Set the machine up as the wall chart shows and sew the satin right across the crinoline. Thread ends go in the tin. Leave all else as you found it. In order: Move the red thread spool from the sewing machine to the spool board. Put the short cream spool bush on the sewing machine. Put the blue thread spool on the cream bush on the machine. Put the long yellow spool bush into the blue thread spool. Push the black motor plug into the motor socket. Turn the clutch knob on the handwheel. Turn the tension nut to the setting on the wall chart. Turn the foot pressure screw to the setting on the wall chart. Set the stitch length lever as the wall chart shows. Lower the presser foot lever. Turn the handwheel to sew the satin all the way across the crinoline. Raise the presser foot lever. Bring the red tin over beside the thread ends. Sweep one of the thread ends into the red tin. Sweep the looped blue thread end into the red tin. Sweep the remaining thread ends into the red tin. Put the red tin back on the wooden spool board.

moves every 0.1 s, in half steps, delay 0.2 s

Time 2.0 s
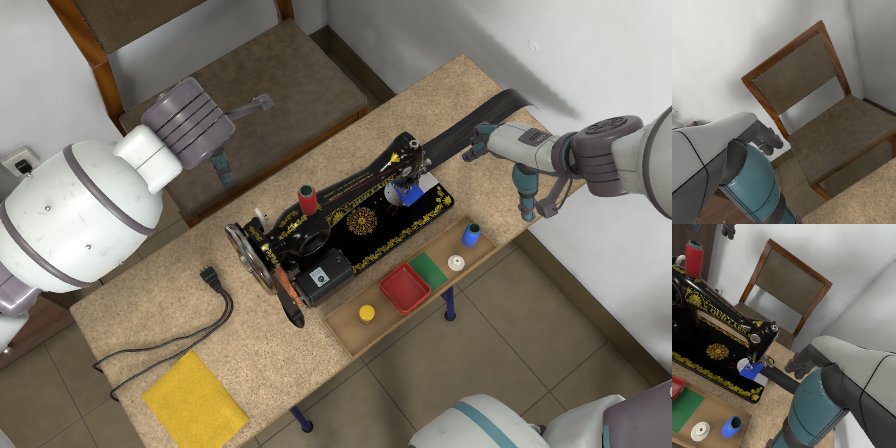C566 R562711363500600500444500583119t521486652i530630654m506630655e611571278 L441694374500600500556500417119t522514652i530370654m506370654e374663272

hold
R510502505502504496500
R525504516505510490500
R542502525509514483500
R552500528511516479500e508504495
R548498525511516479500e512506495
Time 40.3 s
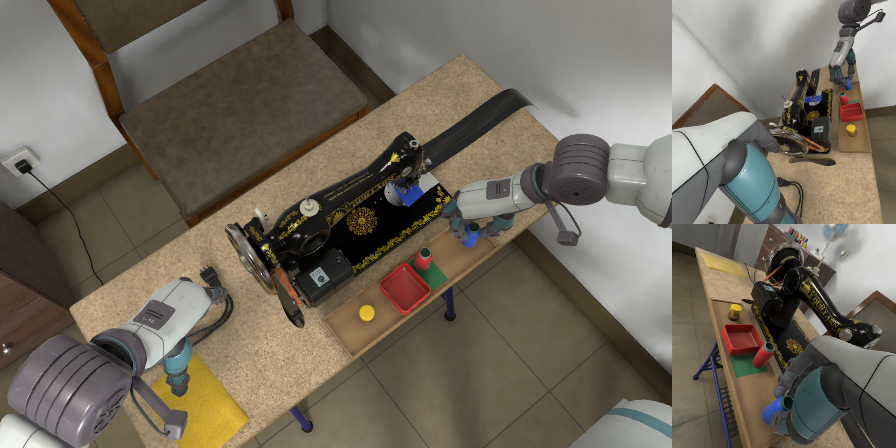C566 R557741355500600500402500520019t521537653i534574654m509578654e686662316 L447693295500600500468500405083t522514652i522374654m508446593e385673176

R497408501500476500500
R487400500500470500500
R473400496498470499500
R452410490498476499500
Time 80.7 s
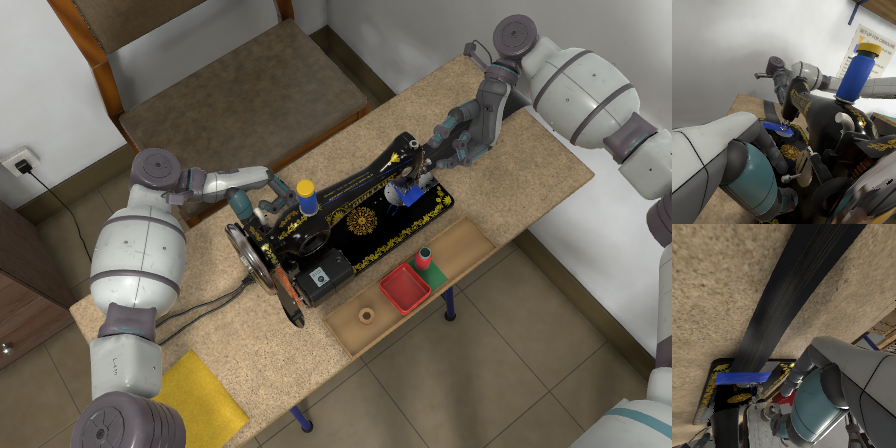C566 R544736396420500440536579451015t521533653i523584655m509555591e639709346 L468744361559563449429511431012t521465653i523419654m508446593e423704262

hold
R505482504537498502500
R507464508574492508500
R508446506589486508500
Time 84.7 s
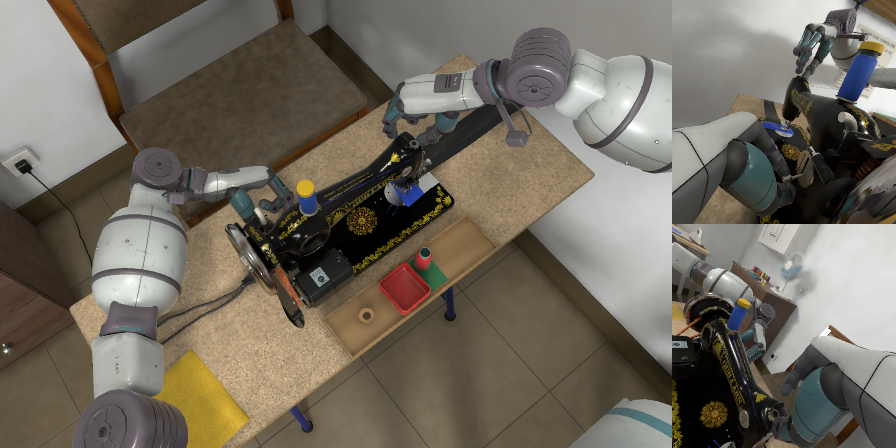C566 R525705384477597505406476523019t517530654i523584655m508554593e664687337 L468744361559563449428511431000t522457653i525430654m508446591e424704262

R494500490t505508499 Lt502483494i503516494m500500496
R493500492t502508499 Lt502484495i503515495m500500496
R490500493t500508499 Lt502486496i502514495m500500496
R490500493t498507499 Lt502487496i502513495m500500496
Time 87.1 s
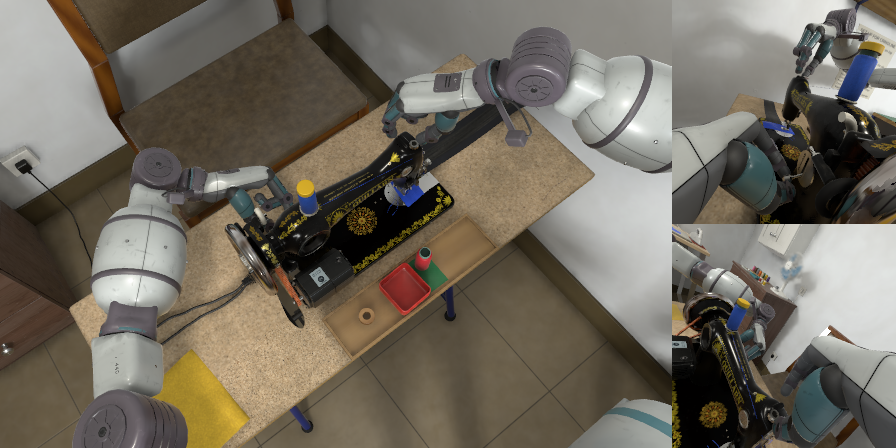C566 R525705384477597506406476523018t517531653i523584655m508554593e664687337 L468744361559563449429511431000t522456653i525430654m508444578e424704262

R493500488t508508499
R492500489t506509499
R492500494t502509498
R491500496t499507499
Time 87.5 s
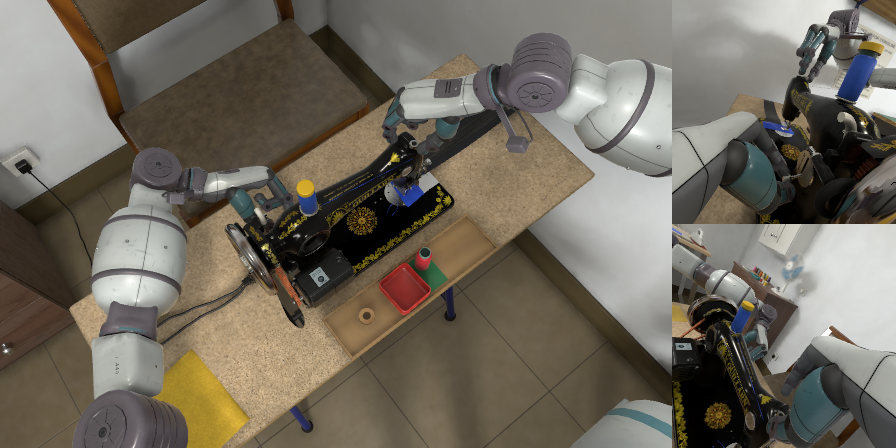C566 R525705381477597505406476523020t525529654i523584655m508554593e664687336 L468744361559563449429511431000t521456653i524430654m508444578e424704262

R491500496t497505499
Rt495503499
Rt495500500
Rt494499500
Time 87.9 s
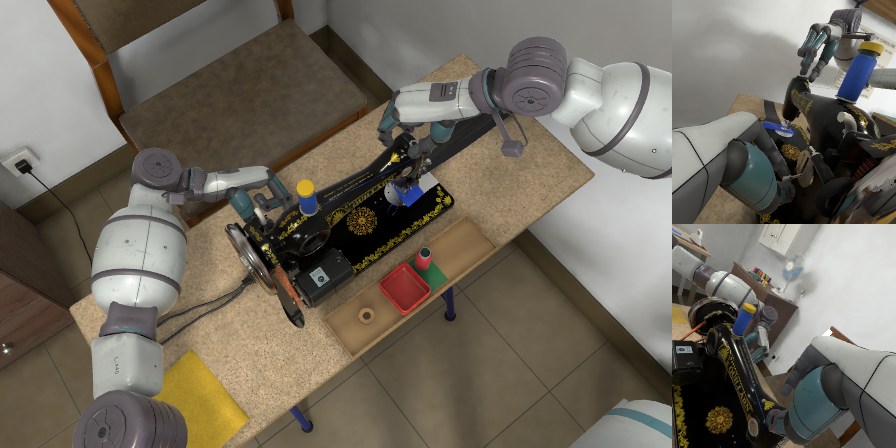C566 R523705380477597505406476523012t528537653i523584655m508554593e663688337 L468744361559563449429511431000t521456653i524430654m508444578e424704262

Rt494498500
R503500499t495499500i500499500
R512498486504496500500t496502500i500496500 L499498502
R522498473508490497500t497501501 L498494504
R523502476515482496500t499502501i500495500 L498492504
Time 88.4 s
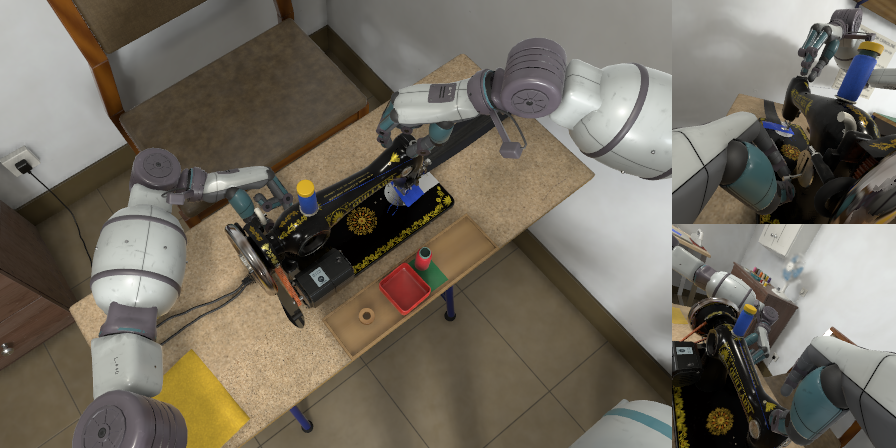C566 R523705379476597505406476523011t525537652i523583655m508554593e663688337 L468744361559563449429511431000t521456653i524430654m508444578e424704262

R519508485520472496500t500502500i501495500 L498492504
R517512488528460494500t500504500i501495500e516484490 L498494504
R520514487535452493500t500504500i501495500 L498494504
R524516487540446491500i500495500
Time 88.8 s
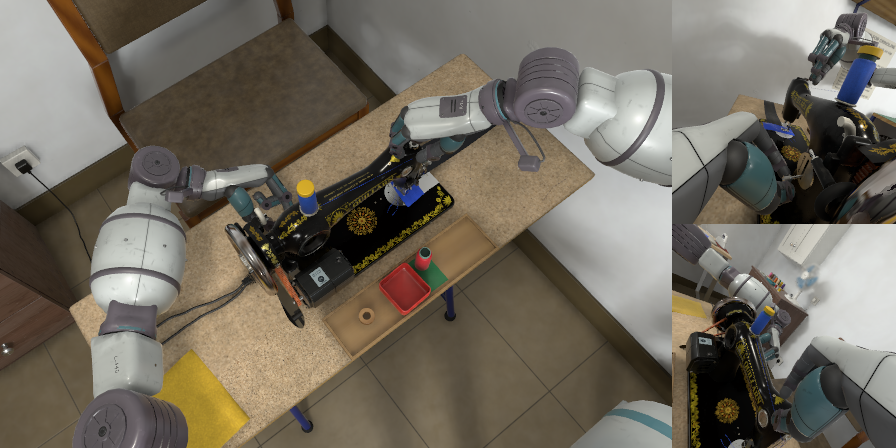C566 R527705375478597513403477508007t522539653i523578655m508554593e668684334 L468743361559563450429511431000t521456653i524430654m508444578e424703263

R524520487540444491500t500504500i500496500
R521518490533452492500t500502499 L499498502
R517514493526462493500t500509497i501491497m501500498
R512508495518474495500t499502500i500499500m501500500
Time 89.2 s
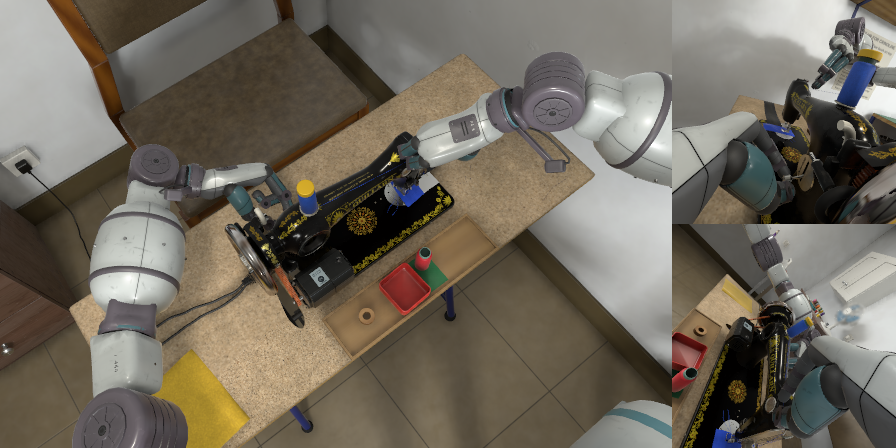C566 R532709373475591532408487464000t522543653i524572655m508555593e672681331 L468742362559563450429511431000t521456653i524430654m508444578e424703263

R506506496511486496500t500504499i501495498m500500499
R503502499505494498500t501510497i502490496m500500497
R502502501501496498500t500498501i500502501m500500501
Rt500498501i499503501m500500501
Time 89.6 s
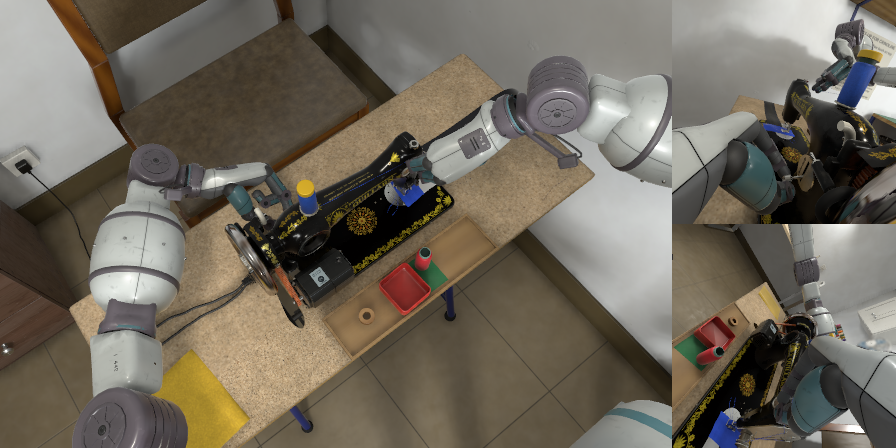C566 R534710372470587540417497444000t521548652i525568654m509554592e673680330 L468742362559563450429511431000t521456653i524430654m508444578e424703263

R500500500500500500500t500498501i499502501m500500499
Rt500498501i500502501m500500501
Rt500503499i500498499m500500501
Rt500499501i500501501 Lt502493498i501506498
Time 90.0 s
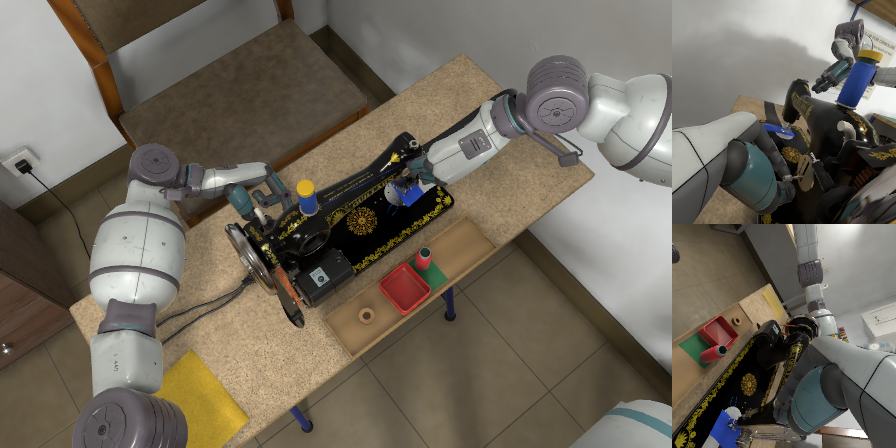C566 R534711372470587540418498443000t522548653i525569654m509555592e673680330 L468742362559563449428511431000t521456653i524430654m508444578e424702263

Rt500499500 Lt500498499i500502499
Lt500501500i500499500
hold
Li500499500
Lt500501500i500499500
Lt500503500i499497500
Lt500507500i499493500m500502503
Lt500507500i499492500m500500505
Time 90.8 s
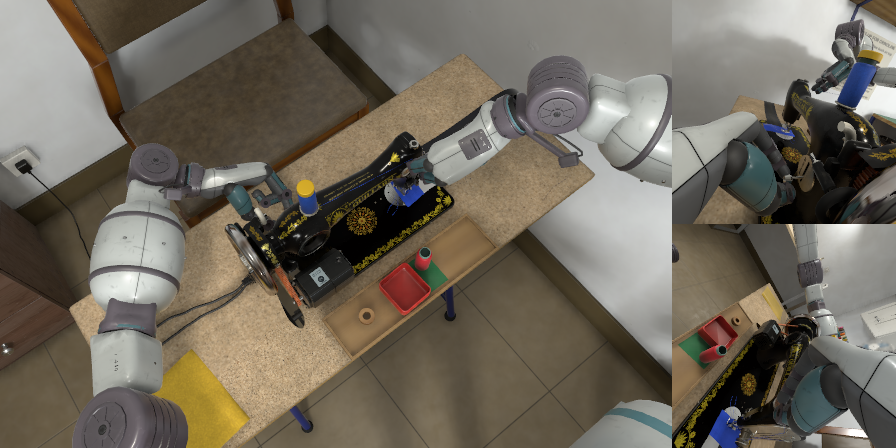C566 R534711372470587540418498443000t521546653i525570655m509555592e673680330 L468742362559563449429511431001t521458653i524428654m509444578e424702263

Lm500501506
Lm500503507
Lm500502506
R499504502 L497498501i500499500m500501505
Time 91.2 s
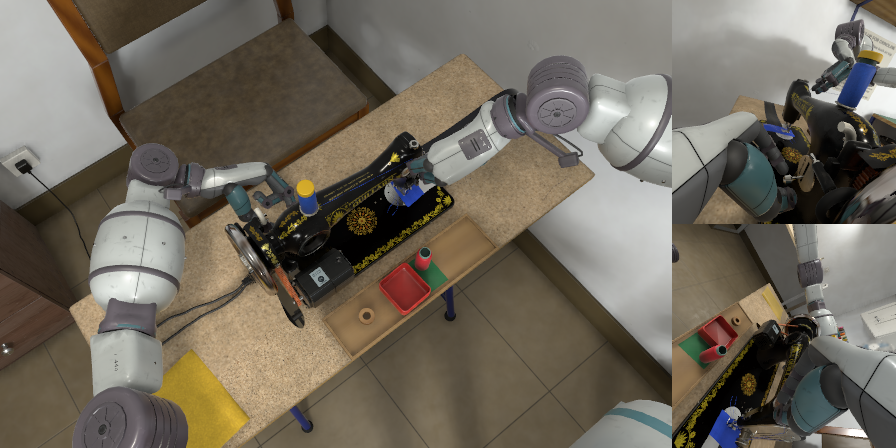C566 R534711372470587540418498443000t521546653i525570655m509555592e673680330 L468742362559563449429511431012t521465653i523420654m509445583e424702263

R496518507 L488488507
R492532512 L475476514500498500500m500500503
R489538513 L463468520498494499500m500499503
R492536512 L455464518496488498500
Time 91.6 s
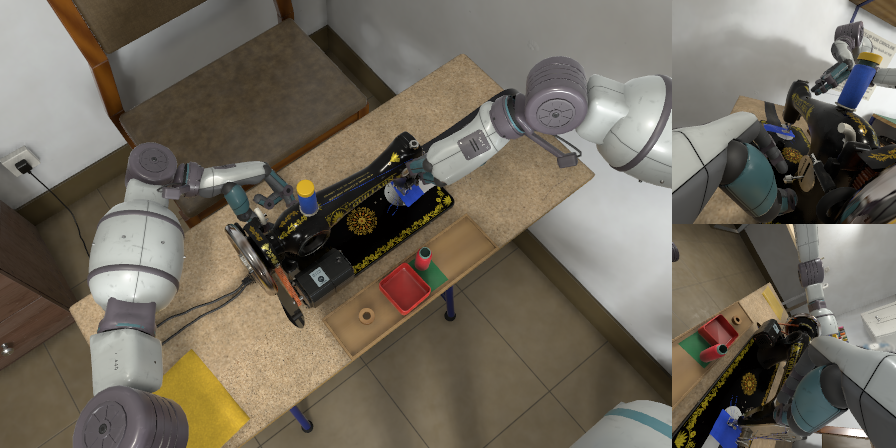C566 R534712373470587540418498443000t521546653i525570655m509555592e672681331 L466741362559563449429512431012t521465653i523419654m509447589e424702264

R494530508 L454466508493480496500m500499502
R497526501502500501500 L452472499491470496500
R504520493504500502500 L452476494490466493500e442502436
R510514485505500503500 L454476493491466491500e443500434
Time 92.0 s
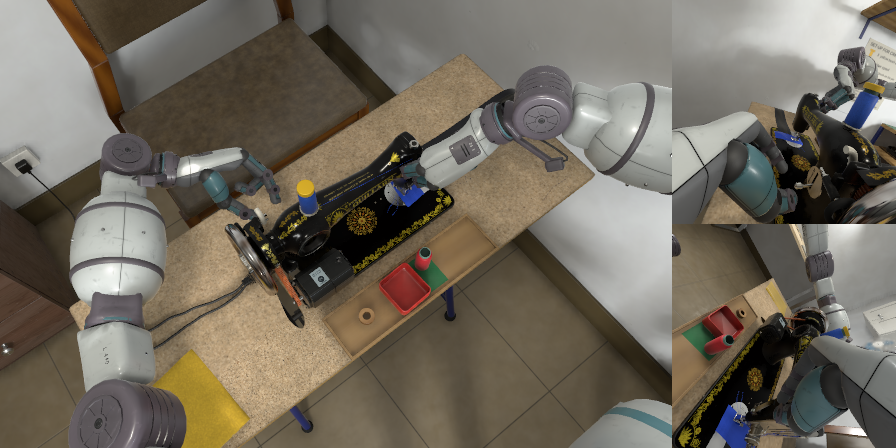C566 R532720375470587540418498443000t521546653i525569655m509555592e671684331 L458733366564561453435510424013t521466653i523418654m509446592e423698264

R516510481507500504500 L459476493490466493500
R520508478506500505500 L460476491490466493500
R523502471508500506500 L461478488490466493500
R526500466512500508500 L463480484490464493500
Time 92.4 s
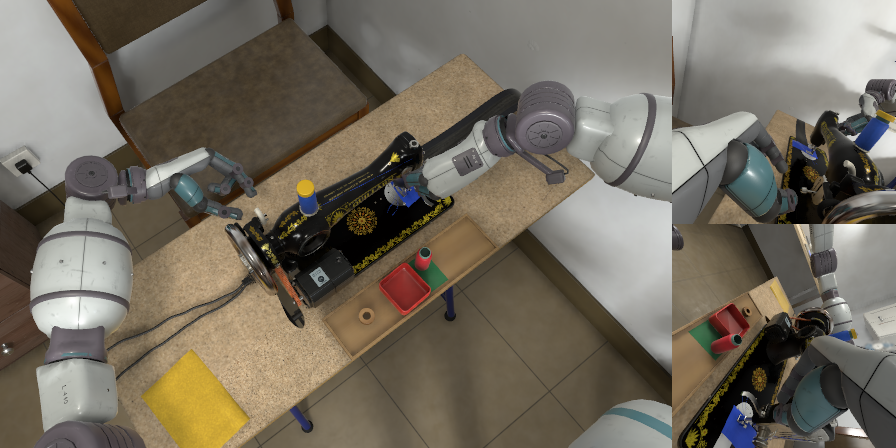C566 R534723373468584543418499443000t521546653i525570655m509555592e675680328 L448728366577554467457506410013t521466653i523418654m509446593e412698251

R532518467514500512500 L466478479492464494500
R540544473517498515500 L469478472492466494500e455492411
R543564490516498512500e523440467 L476480463490466493500e455488406
R540574509512500508500 L479482461490466493500e459486402
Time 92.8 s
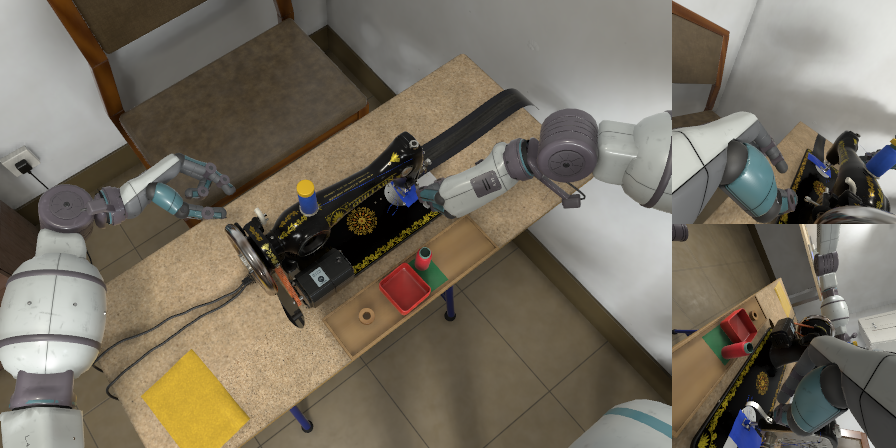C566 R539725366464578550418498443000t521546653i525570655m509555592e683664320 L441723363586548484482501402013t521466653i523418654m509446593e402699234

R529564514506500505500 L484484456490466493500e463482399
R520546514 L485482453490466493500e466474401
R510522507 L487482449490466493500e471468401
L488482447492466494500e475460405
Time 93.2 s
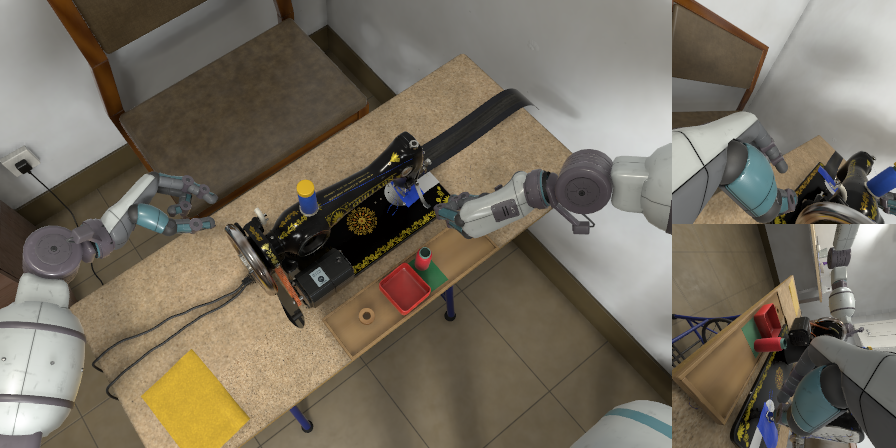C566 R547739367458571557418497443000t521546653i525570655m509555592e686656315 L436718356590544503507493400013t521466653i523418654m509446593e393695213

L493482445490468493500
L502484445490468493500
L511486445489468495500
L519486447491470496500
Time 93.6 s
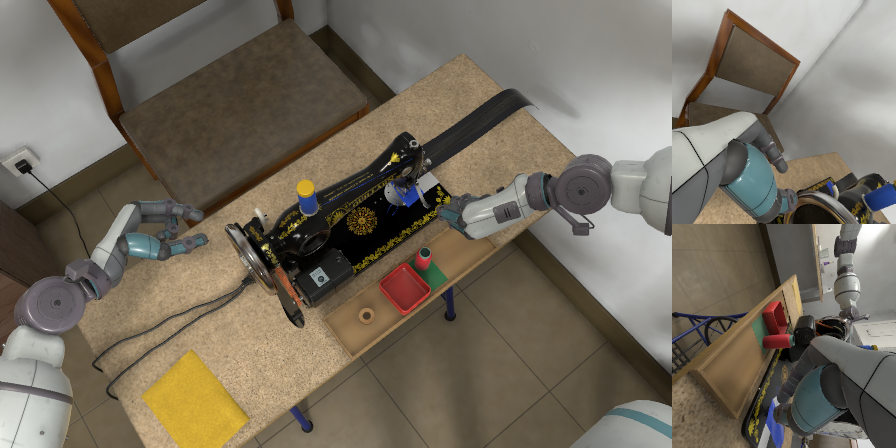C566 R548741368458570557418497443000t521546653i525570655m509555592e686657316 L434714345589540524532485406013t521466653i523418654m509446593e387686193

L522488455494474495500e495420451
L522494464494480495500
L522496469493484496500
L524496469493486496500
